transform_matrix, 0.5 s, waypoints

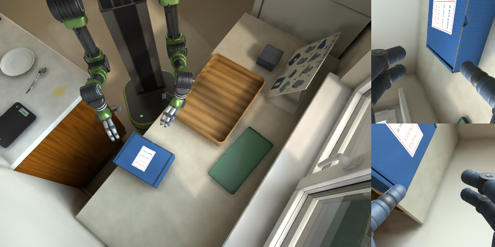R 578 -204 1007, 88 16 -46, 45 7 89, 62, tips 0 -40 145, 12 39 146, -12 39 146. L 579 48 992, 63 -66 -41, -28 30 -91, 61, tips 0 40 146, 12 -38 146, -12 -39 147. Base. Camera 1046 45 2120, -36 8 -93, 28 96 -3
right matrix: -0.172 0.450 0.876 0.578 0.985 0.074 0.156 -0.204 0.006 0.890 -0.456 1.007; gripper: 0.062; thumb: 0.000 -0.040 0.145; index: 0.012 0.039 0.146; middle: -0.012 0.039 0.146
left matrix: -0.727 -0.277 0.628 0.579 -0.686 0.296 -0.664 0.048 -0.002 -0.914 -0.405 0.992; gripper: 0.061; thumb: 0.000 0.040 0.146; index: 0.012 -0.038 0.146; middle: -0.012 -0.039 0.147
base: 0.000 0.000 0.000

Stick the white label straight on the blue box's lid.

right matrix: -0.168 0.450 0.877 0.576 0.986 0.074 0.150 -0.206 0.003 0.890 -0.456 1.008; gripper: 0.063; index: 0.012 0.040 0.146; middle: -0.012 0.040 0.146
left matrix: -0.727 -0.278 0.628 0.580 -0.686 0.296 -0.664 0.049 -0.001 -0.914 -0.406 0.991; gripper: 0.062; index: 0.012 -0.039 0.146
base: 0.000 0.000 -0.001
